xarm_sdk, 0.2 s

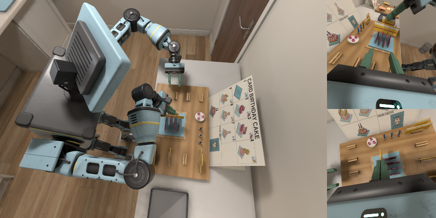R 492 39 176, 63 0 -78, 0 -100 0, 1. L 485 224 140, 10 -92 -38, -99 -11 -1, 44. Base. Camera 501 -273 898, -7 41 -91, 99 12 -3
right.set_servo_cartesian([492.4, 38.7, 175.6, 179.7, -39.1, 0.2])
right.set_gripper_position(5)
left.set_servo_cartesian([485.2, 224.2, 140.1, -179.2, -67.7, -84.5])
left.set_gripper_position(341)
base.move(0.0, 0.0, 0.0)

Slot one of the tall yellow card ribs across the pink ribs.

right.set_servo_cartesian([492.4, 38.7, 169.6, 179.7, -39.1, 0.3])
right.set_gripper_position(2)
left.set_servo_cartesian([485.1, 224.2, 140.2, -179.3, -67.7, -84.5])
